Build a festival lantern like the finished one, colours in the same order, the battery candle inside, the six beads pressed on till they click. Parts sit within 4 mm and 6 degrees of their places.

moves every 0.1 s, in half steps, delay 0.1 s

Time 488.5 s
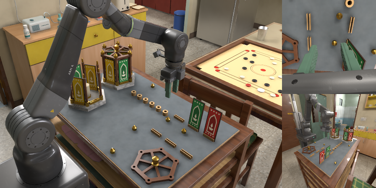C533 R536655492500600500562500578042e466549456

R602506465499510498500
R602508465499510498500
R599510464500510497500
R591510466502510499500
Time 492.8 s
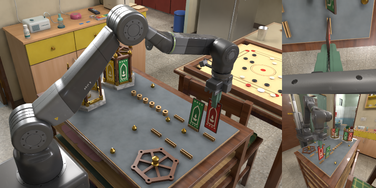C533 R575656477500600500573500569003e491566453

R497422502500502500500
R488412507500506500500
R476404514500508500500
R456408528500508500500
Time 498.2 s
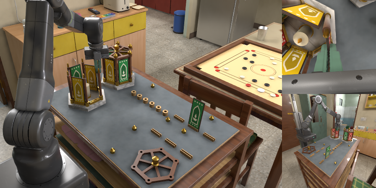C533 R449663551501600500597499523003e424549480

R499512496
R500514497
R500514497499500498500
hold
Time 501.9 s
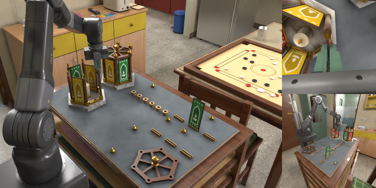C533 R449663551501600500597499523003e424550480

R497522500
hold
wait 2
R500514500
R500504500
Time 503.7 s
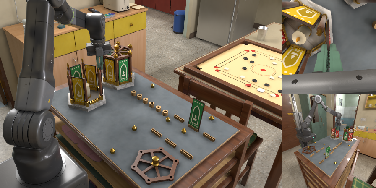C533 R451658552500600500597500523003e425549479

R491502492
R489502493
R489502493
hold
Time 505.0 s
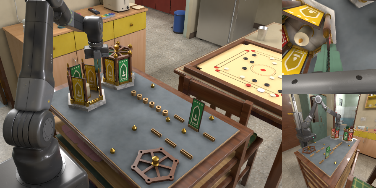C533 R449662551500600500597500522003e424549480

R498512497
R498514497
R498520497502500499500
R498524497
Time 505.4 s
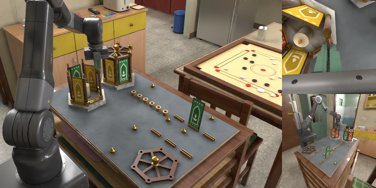C533 R449663551501600500597499522003e424550481

R497526500
R497526500497500500500
hold
hold
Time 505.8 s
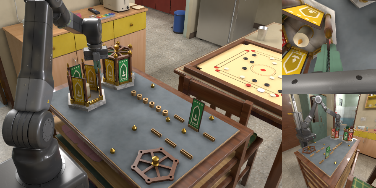C533 R448663551502600501597498523003e424550480

R500514497
R501504494498500501529
R501502494
hold
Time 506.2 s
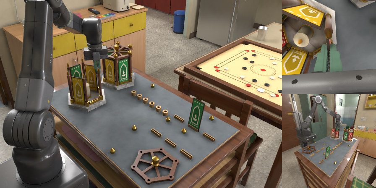C533 R448663551501600501597498523003e424550480

hold
hold
hold
R500494497
R500484497
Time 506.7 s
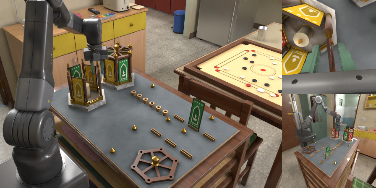C533 R448664551501600500597499523032e424550480

R502468496500500500510
R505442493
R514424489500496500500
R544432475500492500500
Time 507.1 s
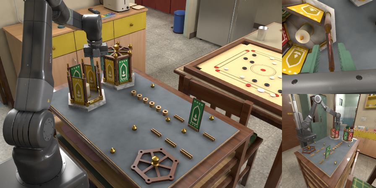C533 R448659551501600500597499523032e424547477

R574454459500490500500
R591478451500488500500
R595490450500488500500
R595498450500488500500
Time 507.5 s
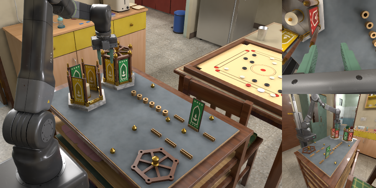C533 R463646543501600500596499530042e429543469

R594500448500488500500
R594504448500488500500
R594506448500488500500
R595508450499488498500
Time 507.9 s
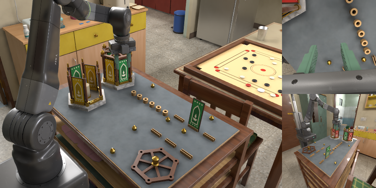C533 R483647533500600500592500538042e438543466

R594510451499488498500
R593512449500486500500
R594512448500488500500
R594512448499488498500
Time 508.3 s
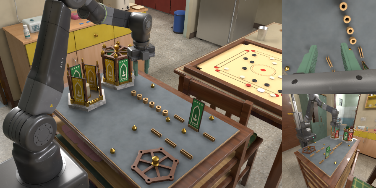C533 R504649522500600500588500547042e448545464

R593512449499488498500
R591512451502488499500
R594514451502488499500
R594516451500488500500
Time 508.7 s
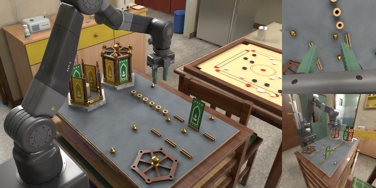C533 R522652513500600500584500554042e459549463

R594516451499488498500
R591516451499488498500
R588516453500488500500
R579518458500490500500
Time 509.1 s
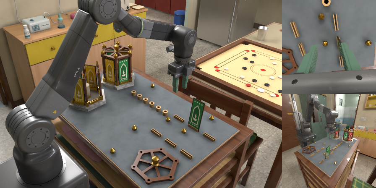C533 R545656501500600500578500563042e472556462

R564518465500492497500
R544516475500494497500
R529512485500496500500
R512508493500498500500
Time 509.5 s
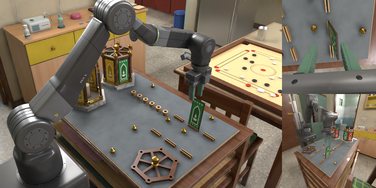C533 R560660494500600500574500567042e482562460

hold
hold
hold
hold
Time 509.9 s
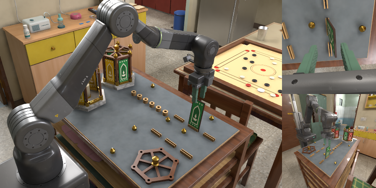C533 R561661493500600500573500568042e483564460

hold
hold
R496498501
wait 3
R501508502
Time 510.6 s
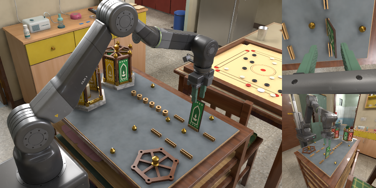C533 R561661493500600500573500568042e483564461

R504516505
R501528502
R493534495
R491530492
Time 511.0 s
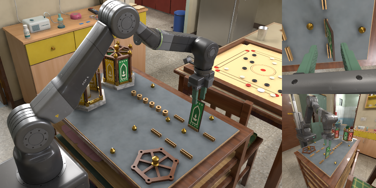C533 R562664494500600500573500568042e485565462

R492520493
R493510495
hold
hold
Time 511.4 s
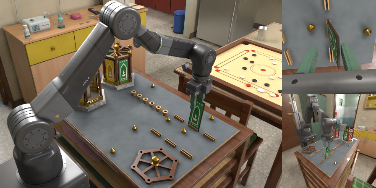C533 R561670493500600500573500568042e485566462

R499498498500500500460
R499498498500500500460
R497500500500500500460
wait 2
R499498498500500500477
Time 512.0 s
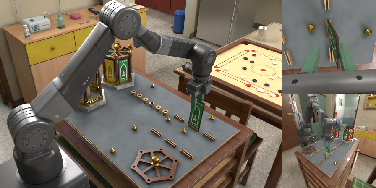C533 R561670492500600500573500568023e485566462

hold
hold
R497496500
R497484500
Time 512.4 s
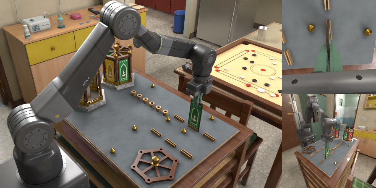C533 R561670492500600500573500568003e485566462

R496466501
R487444503500508500500
R472430510500518500500
R445428518500528500500
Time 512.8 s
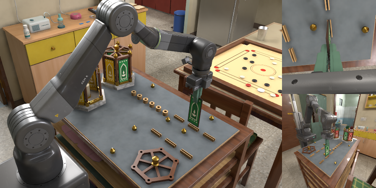C533 R559661493500600500576500565003e483563461

R422436527500534500500
R407446531500536500500
R402454534500536500500
R401460536500536500500
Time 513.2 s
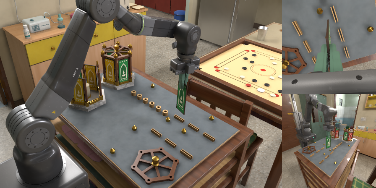C533 R542648499500600500590500544003e470552459

R399464534500538500500
R399466534500538503500
R399468534500538503500
R399470534500538500500
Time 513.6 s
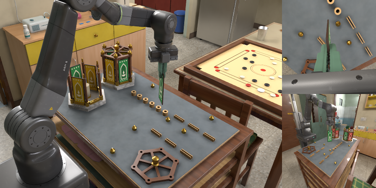C533 R521641507500600500599500517003e455544457

R399470534500536500500
R399470534501536502500
R399472534501538502500
R398474532500538500500
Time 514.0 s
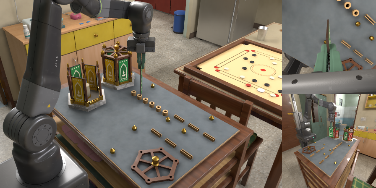C533 R499635514500600500599500489003e442538454

R396474534500538500500
R396474534501538502500
R399474534501536502500
R399474534501536502500
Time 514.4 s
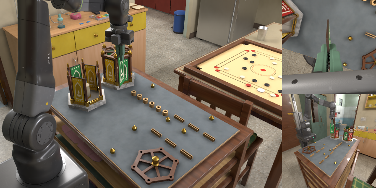C533 R477629522501600500592499462003e432535451

R396476534501538502500
R396478534501538502500
R401484533501536502500
R416508529500532500500
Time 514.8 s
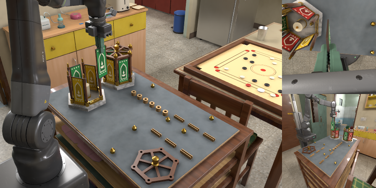C533 R455625530501600500579500438003e424534449

R435536521500526500500
R465572510
R491596502501504502500
R502600499
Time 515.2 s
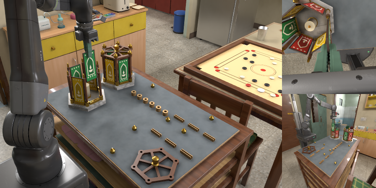C533 R443636534501600500569499427003e420535453

R503590498
R500570497
R500550497
R500534497
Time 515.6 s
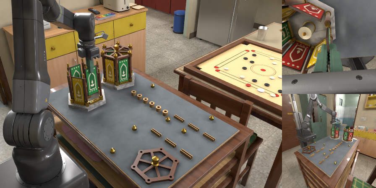C533 R443654534500600500568500427003e421539462

R500522497
R502510496
R500502497
hold
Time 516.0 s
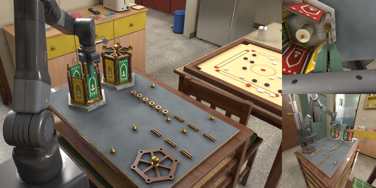C533 R443658534500600500568500427003e421541465

hold
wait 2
R503498495
hold
hold
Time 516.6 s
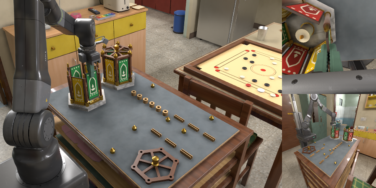C533 R444658534500600500568500427003e421541465

hold
R499500498
R499502498
R499508498
R500514497
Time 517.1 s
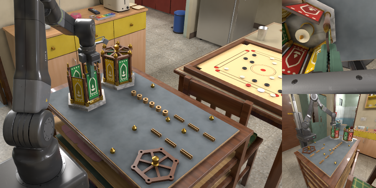C533 R443659534500600500568500427003e421541466

R500516497
R500514497
R499514498
R497514500499500498500
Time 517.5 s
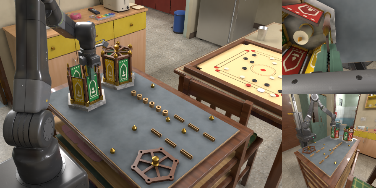C533 R443662534500600500568500427003e421542468

R498514501
R500510500
R499506498
hold
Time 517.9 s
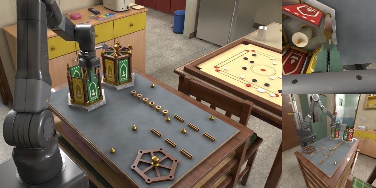C533 R443665534501600499568498427003e421543470

hold
R500502497500500500529
hold
hold
hold
